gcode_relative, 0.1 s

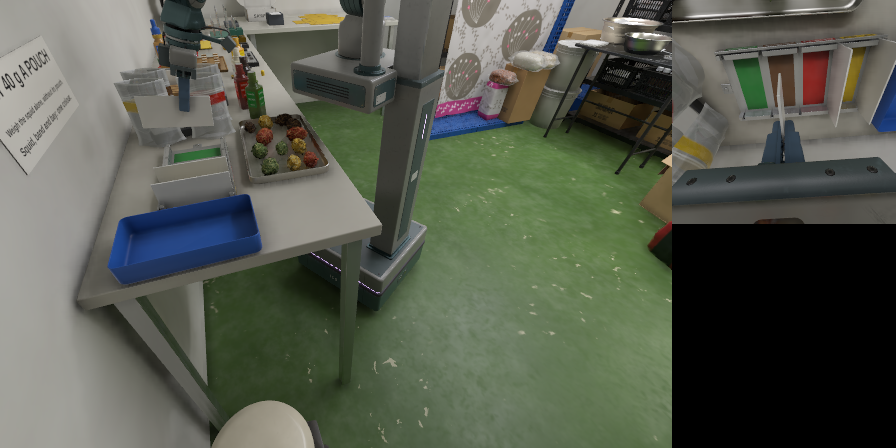R 124 598 982, 15 23 -96, -85 53 0, 2. Base. Camera -574 931 1236, 46 -59 -66, -78 -62 0

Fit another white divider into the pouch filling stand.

G91 G1 X-8.5 Y3.5 Z-16.2 A0.0 B0.0 C0.0 S0.1
